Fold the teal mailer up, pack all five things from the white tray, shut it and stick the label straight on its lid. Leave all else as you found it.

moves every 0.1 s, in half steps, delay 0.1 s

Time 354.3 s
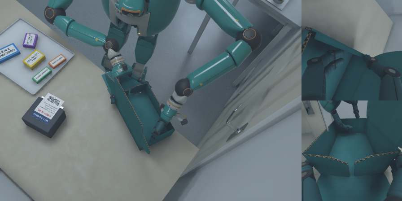C563 R523768386545534418413499451126t500410636i512590636m488590637e432751471 L548763339465575443461433436042t500534646i512475646m488475647e623687411

L501520503508502495500
L501520503
hold
Lm500501500
hold
Lt500492500i500501500
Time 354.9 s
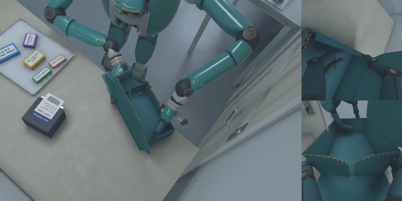C563 R523768386545534418413499451126t500410636i512590636m488590637e432751471 L548763339465575444460434436043t500536646i512475647m488476647e623686411

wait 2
L501520503503500495500t500492499
L499520502501500494500i500499500
L500520500500502496500
L500520500500502496500
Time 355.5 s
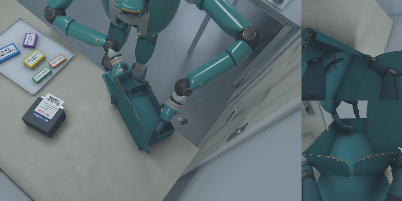C563 R523768386545534418413498451126t500410636i512590636m488590637e432751471 L548763339466575443459434437043t500536646i512475646m488476647e623687411

L502520501501500494500i500501500
L502520501500500493500t500491499m500501499
Lt500490499i500502500
hold
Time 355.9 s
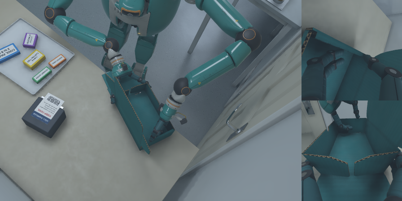C563 R523768386545534418413498451126t500410636i512590636m488590637e432751471 L548763339467574441458433439043t500536646i512475646m488477646e623687411

Lt500489499m500501500
L503520499
hold
L503518499
L501514498505500499500t500490499
L501512498
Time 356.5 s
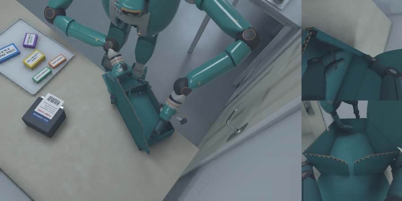C563 R523768386545534418413498451126t500410636i512590636m488590637e432751471 L548763339467574441458433439042t500536646i512475647m488477646e623687411

L501508498507500497500t500491499i500501499m500499500
L499506497t500492499
L499506497505500499500i500501500
L501504498t500494500i500501500m500499500
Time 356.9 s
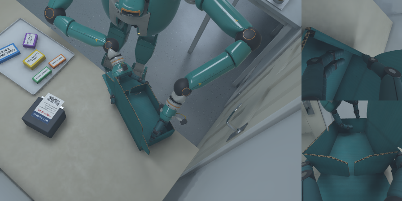C563 R523768386545534418413498451126t500410636i512590636m488590637e432751471 L547763339467575443458434437041t500533646i512474646m488477646e622686411

L503502499t500495500
L501504498503500499500
hold
hold
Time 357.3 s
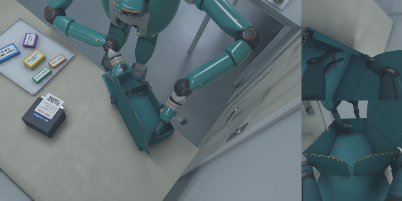C563 R523768386545534418413498451126t500410636i512590636m488590637e432751471 L547762338467576444459435436040t500532646i512474647m488476646e622686410

L503502499
L503500499i500501500
L502500497503500499500
L502500497503502502500
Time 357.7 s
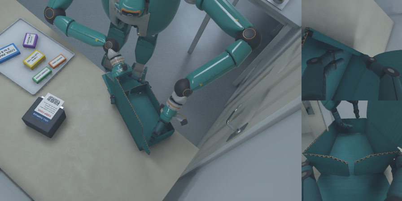C563 R523768386545534418413498451126t500410636i512590637m488590637e432751471 L548762338467576445459435436039t500531646i512474647m488476646e622685411

Lt500499500i500498500m500495501
Rt500498499i500500499 L501500498t500501500i500496500
R500502500i500501499 Lm500495500
hold
